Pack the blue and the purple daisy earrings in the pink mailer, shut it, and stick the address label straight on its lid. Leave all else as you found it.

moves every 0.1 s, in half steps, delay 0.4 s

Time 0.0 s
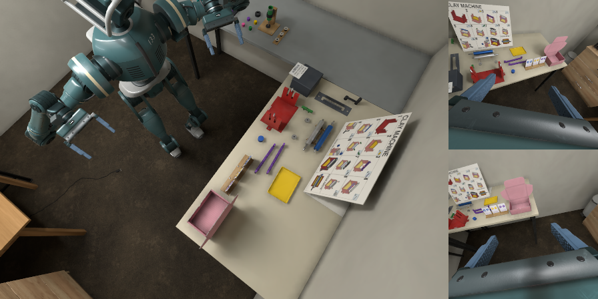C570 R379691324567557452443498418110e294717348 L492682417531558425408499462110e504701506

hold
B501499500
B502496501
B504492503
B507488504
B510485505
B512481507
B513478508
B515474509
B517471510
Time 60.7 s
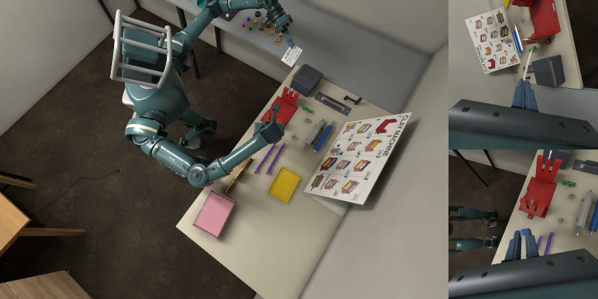C570 R531730355506587549600497493010e466714301 L564717450551555434498578562000e475718517

B498492497
B497487494
B497482492
B496477490
B494473489
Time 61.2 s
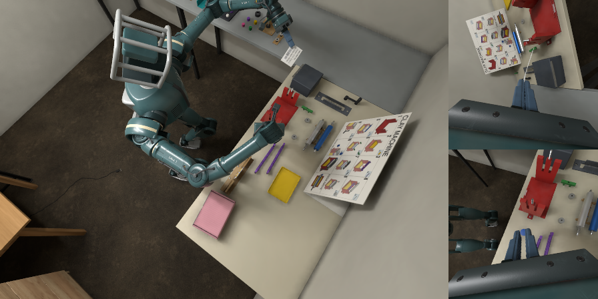C570 R531730355506587549600497493010e466714300 L564717449550555433498578562000e475718516

B493469487
B493466486
B493465485
B492463484
B491462483
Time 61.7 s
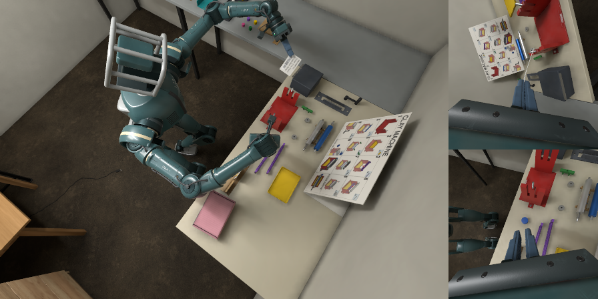C570 R525730340508587549599497490010e456714285 L560717433548555431500578562000e474718501

B492463484
B492464485
B493466485
B493468486
B494472488
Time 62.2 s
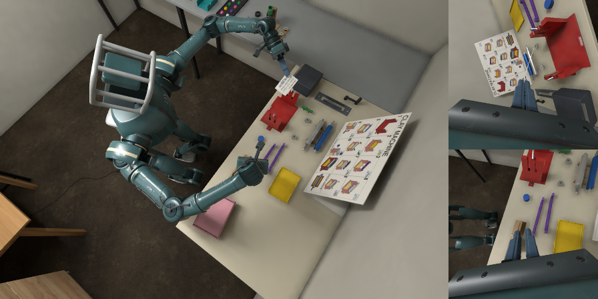C570 R514730317511587549599497484010e444714268 L554717408544555429503578562000e472718483

B495476490
B496480491
B497485493
B498490496
hold
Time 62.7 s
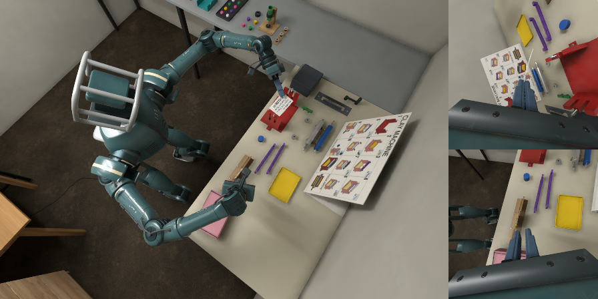C570 R501730294513587548598497479010e427714248 L546717382540555427507578562000e468718460

hold
hold
R483506482500504500500 L485502480500498500500
R466514465500506500500 L469506456500494502500
R456518452500510500500 L451508431502490502500
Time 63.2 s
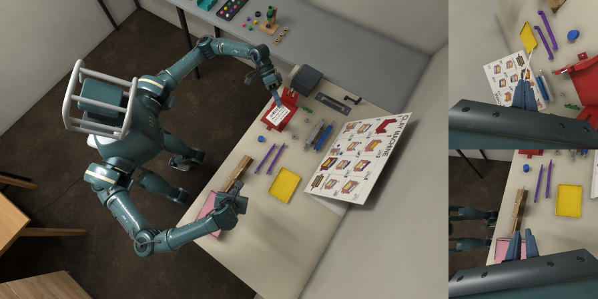C570 R497730286514587548597497477010e423714243 L544717374539555426508578562000e467718455

R454520450500510500500 L441510416502488502500
R452520449500510500500 L434510411502488502500
R452520449500510500500 L431510407502488502500
R452520451500510500500 L433512405501488504500e523472462
R454520450500510500500 L433512407501488504500
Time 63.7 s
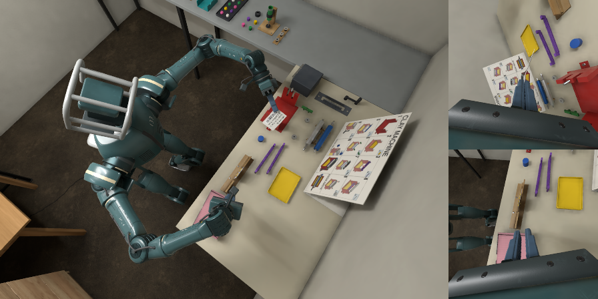C570 R490733279517587547596496472010e414717234 L537718364542556429504578563000e468717454

R452520449500510502500 L433512407502488502500
R452520449500510502500 L431512407502486502500
R452522449500508500500 L431512407501486504500
R454520450500508500500 L433512407501486504500
R461516457500508500500 L433514407500488502500e521460398
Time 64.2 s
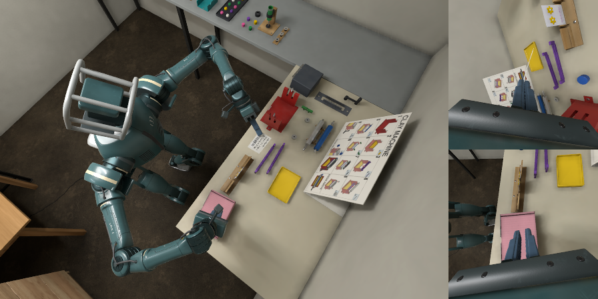C570 R479738267521587545593496464010e401721226 L521721342548558434496577564000e472711446

R469514466500508500500 L433516407502488502500
R481508481 L434518409502488502500
L436524411500490502500
L439528416500492502500
L444532422500494502500
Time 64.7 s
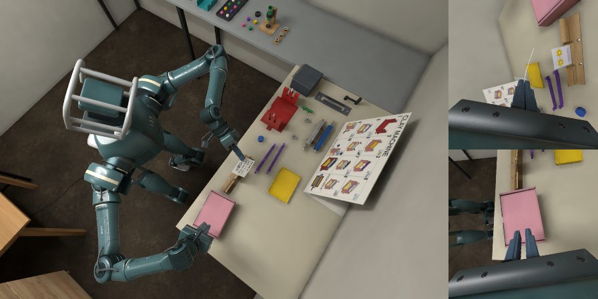C570 R466744254525586544590496456010e383725220 L502725315555560442486575564000e481700417

L444534425500494502500
L447536429500494502500
L447536429500494502500
L451534433500496500500
L459528445500496500500
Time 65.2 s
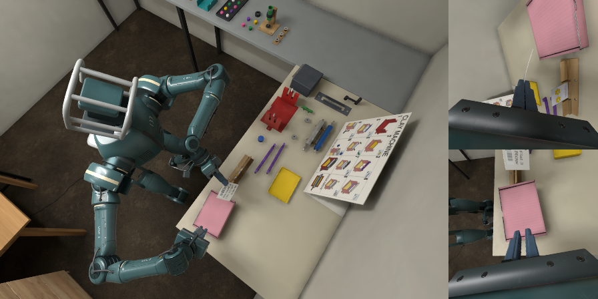C570 R464744252525586543589496455010e382725220 L486732292558562447480574564000e479698389

L472520460
R500500500 L485512480
L495508495500500500500
hold
L500500500
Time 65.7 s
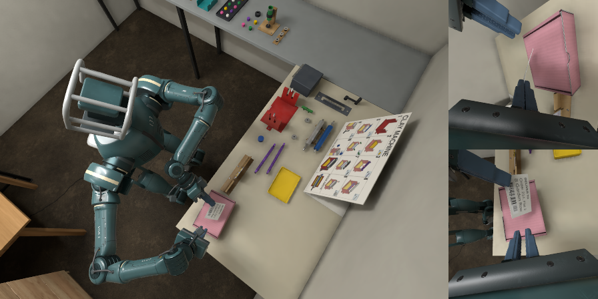C570 R464744252525586543589496455010e382725220 L473740275560563450475574563000e473700369

hold
hold
L500500500
hold
R500500498
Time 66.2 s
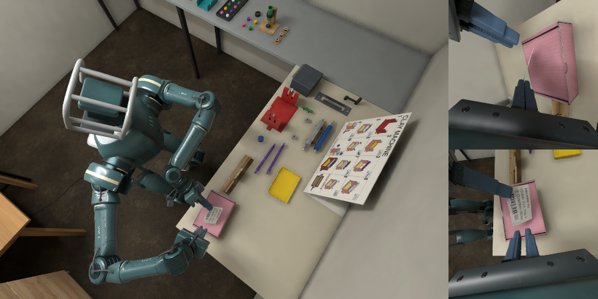C570 R464744252525586543589496455010e382725220 L472742274560563450475574563000e472701368

L500500498
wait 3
R501502506506502497500 L498510500500502500500
R503504510511504494500 L496520499
R504508514509502495500 L499526504500502500500
R507512517506500497500 L500528512
R511516521502500500500 L503530518e505504507
